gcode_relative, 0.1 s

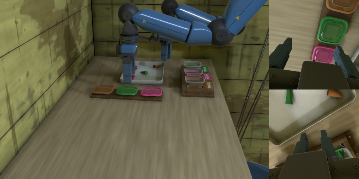R 475 -103 85, 5 0 -100, -37 -93 -2, 30. L 600 215 107, 0 0 -100, 0 -100 0, 94. Base. Camera 444 1363 520, 11 -92 -38, -99 -12 -1

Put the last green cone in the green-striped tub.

T1 G91 G1 X21.1 Y3.0 Z-3.9 A0.1 B0.6 C-3.6 S29.9
